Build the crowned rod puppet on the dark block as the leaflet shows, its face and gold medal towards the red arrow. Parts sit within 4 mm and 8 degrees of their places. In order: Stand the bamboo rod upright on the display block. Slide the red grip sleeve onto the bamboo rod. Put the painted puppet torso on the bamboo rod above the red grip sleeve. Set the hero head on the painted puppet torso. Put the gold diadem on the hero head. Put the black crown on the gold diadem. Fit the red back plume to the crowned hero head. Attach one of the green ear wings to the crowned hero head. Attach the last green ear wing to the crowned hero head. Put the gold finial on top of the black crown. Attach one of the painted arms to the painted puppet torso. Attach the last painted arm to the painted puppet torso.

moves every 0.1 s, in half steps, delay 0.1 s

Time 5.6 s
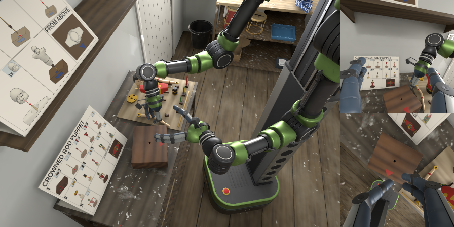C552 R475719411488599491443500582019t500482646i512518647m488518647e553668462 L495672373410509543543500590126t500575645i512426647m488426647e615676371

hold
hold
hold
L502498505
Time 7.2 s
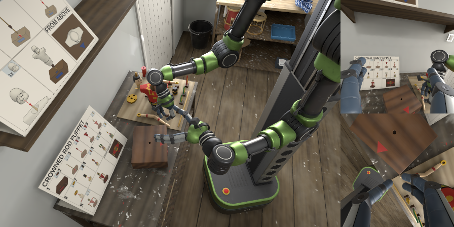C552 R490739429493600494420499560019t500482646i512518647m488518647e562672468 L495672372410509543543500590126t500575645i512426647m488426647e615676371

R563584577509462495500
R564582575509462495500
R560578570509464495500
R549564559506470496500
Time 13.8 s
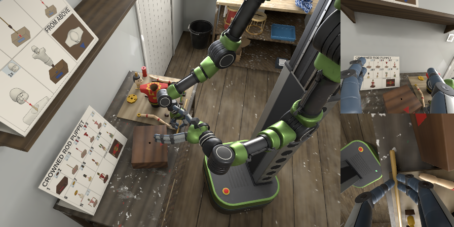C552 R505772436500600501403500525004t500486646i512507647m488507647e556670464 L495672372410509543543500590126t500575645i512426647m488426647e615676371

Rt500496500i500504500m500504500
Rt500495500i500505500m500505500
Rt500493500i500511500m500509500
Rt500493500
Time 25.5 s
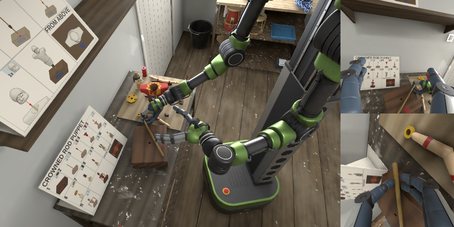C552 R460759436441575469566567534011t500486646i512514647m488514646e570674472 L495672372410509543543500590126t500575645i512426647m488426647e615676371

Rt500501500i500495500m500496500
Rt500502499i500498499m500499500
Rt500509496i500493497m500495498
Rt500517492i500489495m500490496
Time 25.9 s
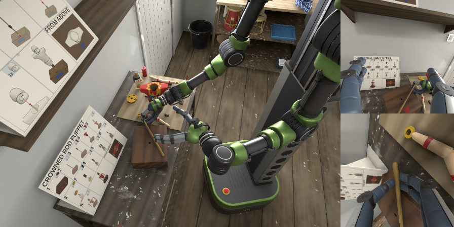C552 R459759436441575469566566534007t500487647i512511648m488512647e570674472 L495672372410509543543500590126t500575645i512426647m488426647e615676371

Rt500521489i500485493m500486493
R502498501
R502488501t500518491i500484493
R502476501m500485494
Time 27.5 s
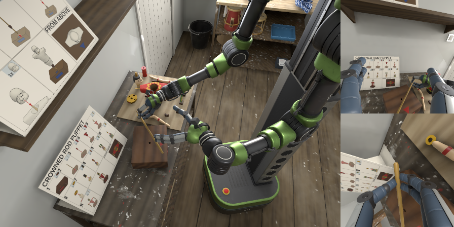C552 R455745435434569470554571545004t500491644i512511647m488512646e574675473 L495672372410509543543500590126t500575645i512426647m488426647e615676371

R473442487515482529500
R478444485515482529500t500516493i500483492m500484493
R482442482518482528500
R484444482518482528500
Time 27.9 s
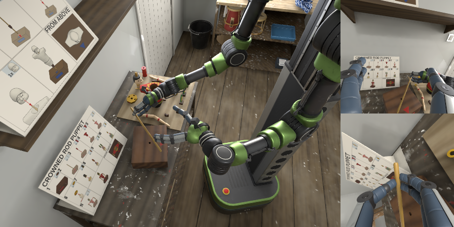C552 R450735432426559468535574557004t500491645i512511647m488512646e573675473 L495672372410509543543500590126t500575645i512426647m488426647e615676371

R487444481516482527500
R490446480515482529500
R495448478515482529500
R500450478515482529500
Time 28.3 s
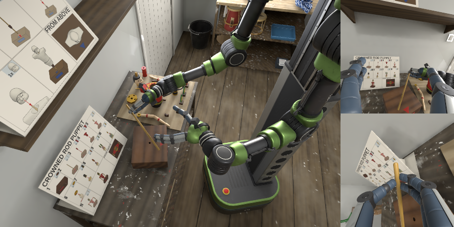C552 R447726429421551466518573566004t500490645i512511647m488512646e572675473 L495672372410509543543500590126t500575645i512426647m488426647e615676371

R503450475516482527500
R506452474516482527500
R508452473518482528500
R510454474517482530500
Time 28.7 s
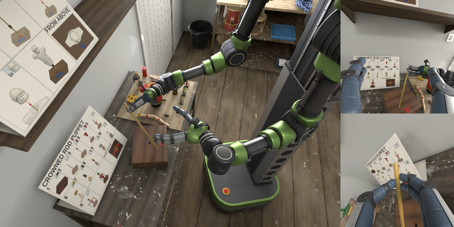C552 R447716423417538461495566575004t500490645i512511647m488512646e572675473 L495672372410509543543500590126t500575645i512426647m488426647e615676371

R515458474515482529500
R517460473515482529500
R520462472516482527500
R522464473516482527500
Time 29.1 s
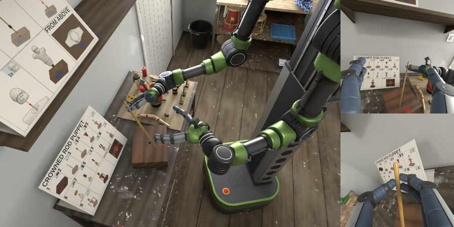C552 R449710419415529455478557579004t500490645i512511647m488512646e573675473 L495672372410509543543500590126t500575645i512426647m488426647e615676371

R524468472516482527500
R528470473515482529500
R531472473515482529500
R533476473518482528500
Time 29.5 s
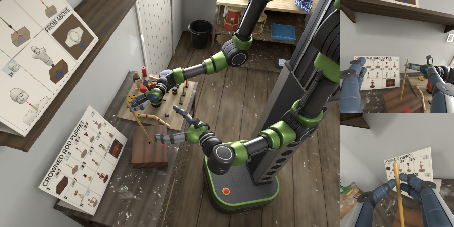C552 R454703413417517448458541581004t500490645i512511647m488512646e574675473 L495672372410509543543500590126t500575645i512426647m488426647e615676371

R534478474518482528500
R536482475518482528500
R540486477516482527500
R540488477516482527500
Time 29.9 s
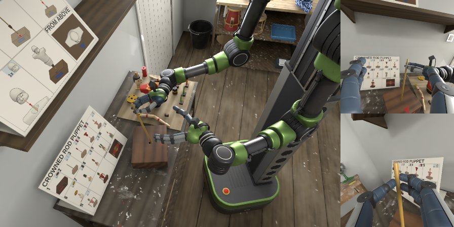C552 R460699408420509440444524579004t500490645i512511647m488511646e576675473 L495672372410509543543500590126t500575645i512426647m488426647e615676371

R541492480516482527500
R538494480514482527500t500515493m500483492
R532502484512486521500
R523508489508490515500
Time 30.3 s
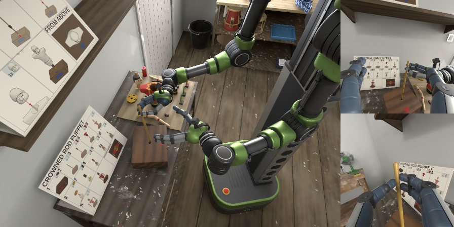C552 R467698404426502432433506574004t500490645i512511647m488511646e577676473 L495672372410509543543500590126t500575645i512426647m488426647e615676371

R514510493505494509500
hold
hold
hold
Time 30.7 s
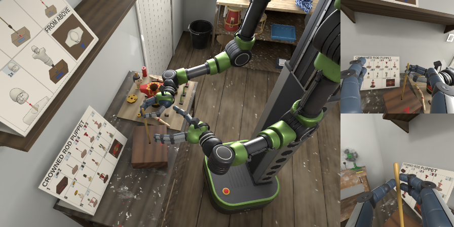C552 R469699403429500430430501571004t500490645i512511647m488511646e577676473 L495672372410509543543500590126t500575645i512426647m488426647e615676371

hold
R502498501500502500500
R502498501502506501500
R504502502
R504506502
R502508501
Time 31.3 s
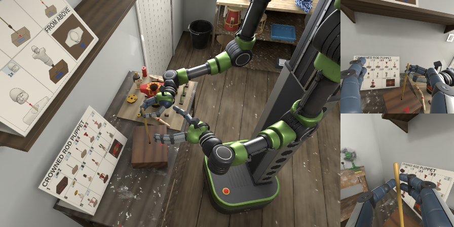C552 R469700403427500432432500573004t500490645i512511647m488511646e579676474 L495672372410509543543500590126t500575645i512426647m488426647e615676371

R500508500
R500508500
R502508501
R504508502
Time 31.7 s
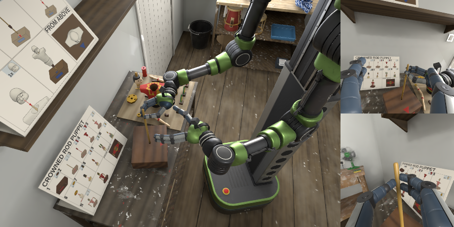C552 R469701403427500432432500573004t500490645i512511647m488511646e578676473 L495672372410509543543500590126t500575645i512426647m488426647e615676371

R504508502
R502510501
R502510501
R502512501
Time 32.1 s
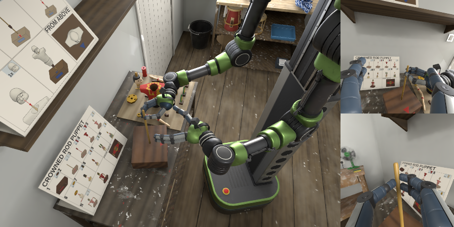C552 R469703403427500432432500573004t500490645i512511647m488511646e578676473 L495672372410509543543500590126t500575645i512426647m488426647e615676371

R502510501t500515494i500482491
hold
R502502501
hold
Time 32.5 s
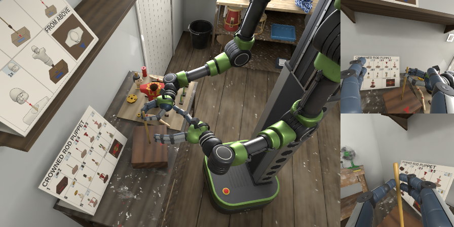C552 R469705403427500432432500573004t500490645i512511646m488511646e577676473 L495672372410509543543500590126t500575645i512426647m488426647e615676371

hold
R502514501500502500500
R502528501500504500500
R502538501500506500500i500484492
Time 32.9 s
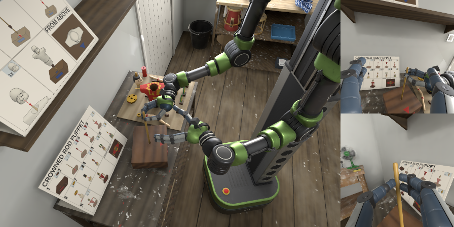C552 R469706403427500432432500573004t500489646i512510646m488510646e577676473 L495672372410509543543500590126t500575645i512426647m488426647e615676371

R502536501
R502532501
R502524501500502500500
R504514502
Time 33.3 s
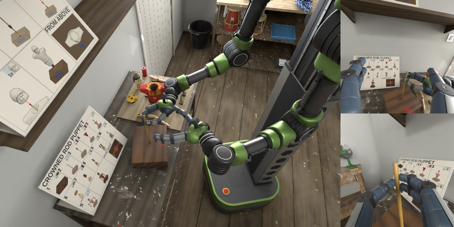C552 R469712403425500434434500575004t500489646i512510646m488510646e575675472 L495672372410509543543500590126t500575645i512426647m488426647e615676371

hold
hold
Rt500512495i500488495m500488495
Rt500504498i500496498m500496498
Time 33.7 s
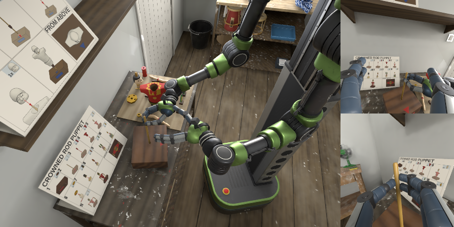C552 R469714403424500434434500576004t500489646i512510646m488510646e574675472 L495672372410509543543500590126t500575645i512426647m488426647e615676371

Rt500499500i500501500m500501500
Rt500498500i500502500m500502500
Rt500497500i500503500m500503500
Rt500496500i500504500m500504500
Rt500491500i500508500m500509500
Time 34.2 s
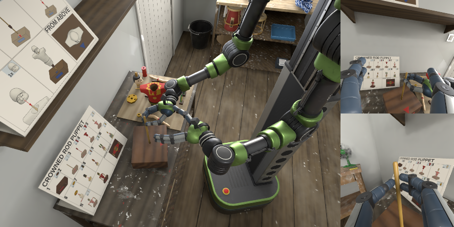C552 R469714403424500434434500576008t500487646i512512646m488512646e574675472 L495672372410509543543500590126t500575645i512426647m488426647e615676371

Rm500507500
Rt500495500
hold
R505498503
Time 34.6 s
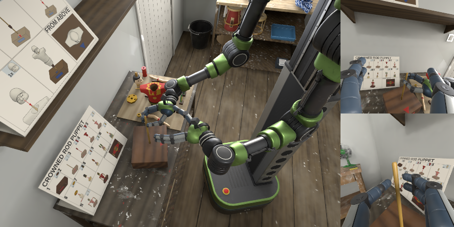C552 R469714403424500434434500576024t500478646i512520646m488520646e574675472 L495672372410509543543500590126t500575645i512426647m488426647e615676371

R518498518
R533500538499502497500t500496499i500504500m500504500
R532500568501510494500t500491499i500509500m500509500
R520500594501520489500t500492500
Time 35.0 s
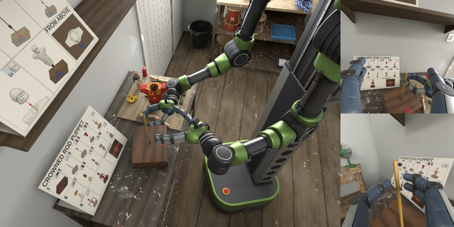C552 R471714406424501435435500576026t500478646i512521647m488521646e578676473 L495672372410509543543500590126t500575645i512426647m488426647e615676371

R502500612500528487500t500494500
R493504623501532485500
R488504627501534483500t500499500
R486504628501536483500
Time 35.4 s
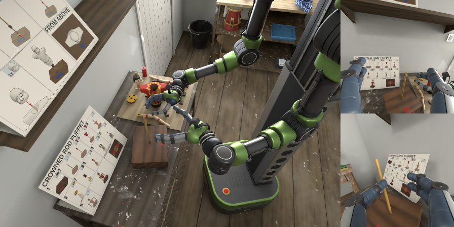C552 R473715425416508446446505584042t500470645i512529647m488529646e589677476 L496672372410509543543500590126t500575645i512426647m488426647e615676371

R486504626501536483500
R488504627501536483500
R488504627501536483500
R487504629502536481500
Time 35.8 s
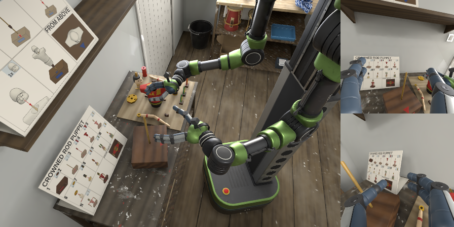C552 R470716448408518465466509594043t500469645i512529647m488530646e595676475 L495672372410509543543500590126t500575645i512426647m488426647e615676371

R486502628502536481500
R486502628502536481500
R486504628501538483500
R486504628501536483500
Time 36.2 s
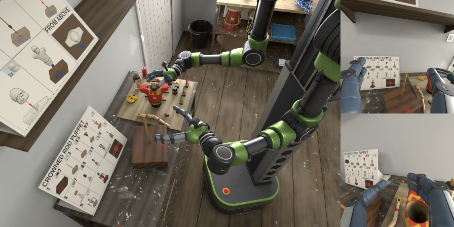C552 R467717472405529485488510599043t500469645i512529647m488530646e596676474 L495672372410509543543500590126t500575645i512426647m488426647e615676371

R484504627501536483500
R484502627502536481500
R486504626502536481500
R486502628504536482500
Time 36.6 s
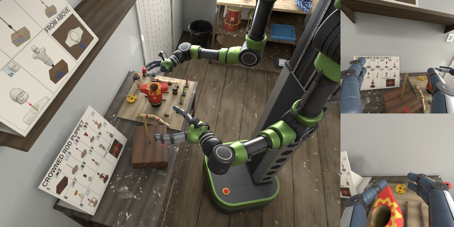C552 R464719495408539506510510599043t500469645i512529647m488530646e593676475 L495672372410509543543500590126t500575645i512426647m488426647e615676371

R486504628504536482500
R484502627502536481500
R485504624501536483500
R486502617501534483500
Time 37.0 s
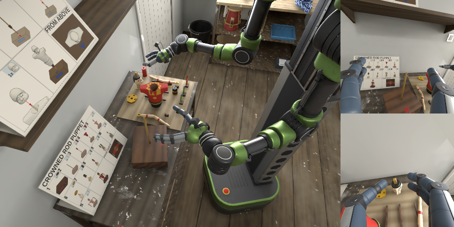C552 R461720518417549526532505595043t500469645i512529647m488530646e586676478 L495672372410509543543500590126t500575645i512426647m488426647e615676371

R489502597502528486500
R492500572502520490500
R498500541501512494500
hold
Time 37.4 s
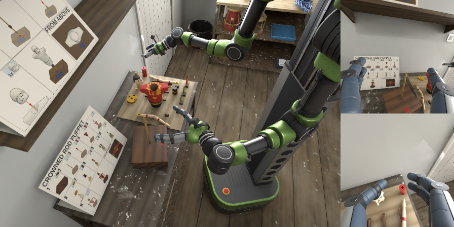C552 R458721537427556540548501587043t500469645i512529647m488530646e579676483 L495672372410509543543500590126t500575645i512426647m488426647e615676371

hold
hold
hold
R501498498
hold
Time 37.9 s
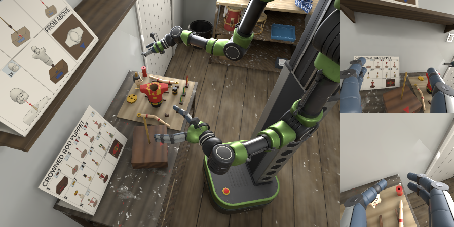C552 R458721539429557542551500586043t500469645i512529647m488530646e578675484 L495672372410509543543500590126t500575645i512426647m488426647e615676371

R501500498 L503502499
R503510499e500512500 L503510499e500512500
R503522499e500526500 L503524499e500526500
R503538499e500542500 L503538499e500542500
R502550501e497548501 L503550499e500548500
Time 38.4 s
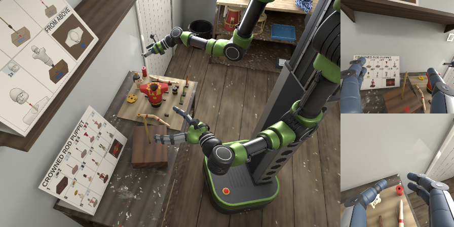C552 R458723539429557542551500586043t500469645i512529647m488530646e578677484 L495674372410509543543500590126t500575645i512426647m488426647e615678371

R502560501e497550501 L503560499e500550500
R502558501e497550501 L503560499e500550500
R503554499e499550502 L503554499e500550500
R501548498e500550500 L503550499e500550500
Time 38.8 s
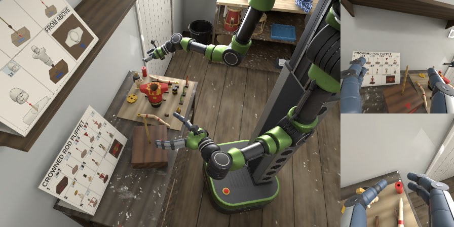C552 R458733540429557542551500586043t500469645i512529647m488530646e577686484 L495684372410509543543500590126t500575645i512426647m488426647e615687371

R501548498e500550500 L503548499e498550499
R503548499e500550500 L502550501e498550499
R503546499e500550500 L502546501e498550499
R503548499e500550500 L503548499e498550499
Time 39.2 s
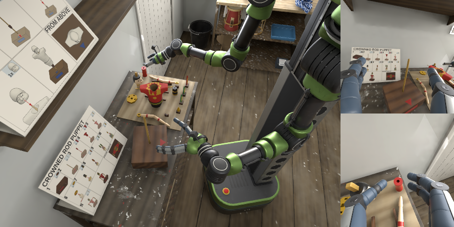C552 R458742539429557542551500586043t500469645i512529647m488530646e577695484 L495694372410509543543500590126t500575645i512426647m488426647e615696371

R503546499e500550500 L503546499e498550499
R503546499e500550500 L503548499e498550499
R502546501e500550500 L503546499e498550499
R502548501e499550502 L503548499e498550499
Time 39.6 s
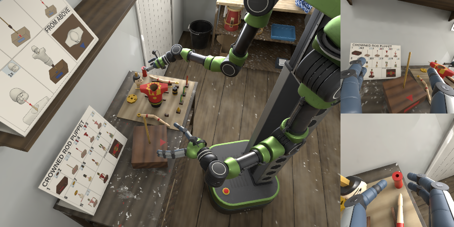C552 R458751539429557542551500586043t500469645i512529647m488530646e578704484 L495702372410509543543500590126t500575645i512426647m488426647e615705371

R500544500e500550500 L503544499e498550499
R501534498e501550498 L501536498e498550499
R501520498e501534498 L501520498e498534499
R503508499
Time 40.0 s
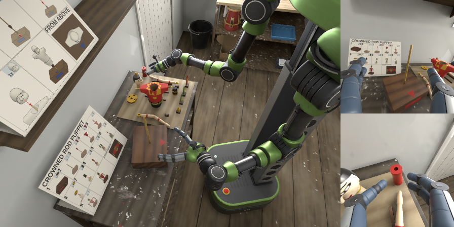C552 R458759539429557542551500586043t500469645i512529647m488530646e578713484 L495711372410509543543500590126t500575645i512426647m488426647e615714371

hold
hold
hold
R503498499
R507490494 L502500501
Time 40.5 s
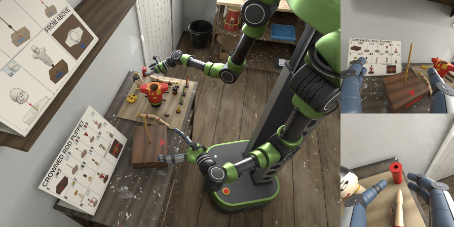C552 R458760539429557542551500586043t500469645i512529647m488530646e578715484 L495711372410509543543500590126t500575645i512426647m488426647e615716371

R512486493502500501500
R506490496
R496502503
R491506505 L503500499
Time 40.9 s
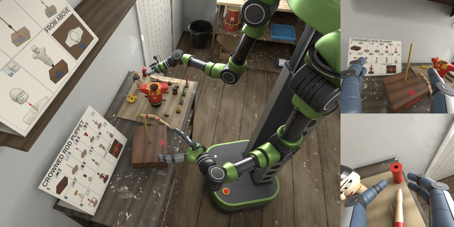C552 R459759539429556542551500586043t500469645i512529647m488530646e579715483 L495712372410509543543500590126t500575645i512426647m488426647e615716371

hold
hold
hold
hold
hold
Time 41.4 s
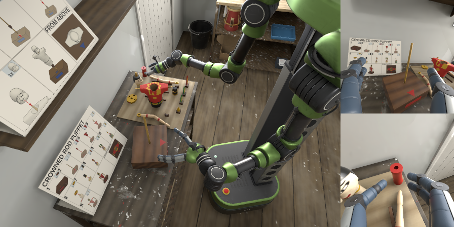C552 R458760539429556542551500586043t500469645i512529647m488530646e578715484 L495712372410509543543500590126t500575645i512426647m488426647e615716371

R490506506
R478516514
R471522519
R472524518
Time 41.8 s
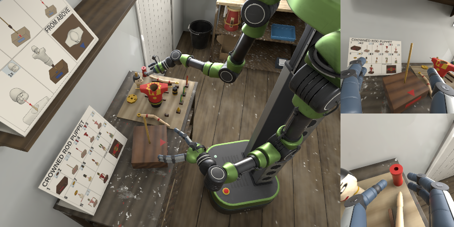C552 R456761540429556542551500586043t500469645i512529647m488530646e576715485 L496712372410509543543500590126t500575645i512426647m488426647e615716371

R474520517
R478516514
R487510509
hold
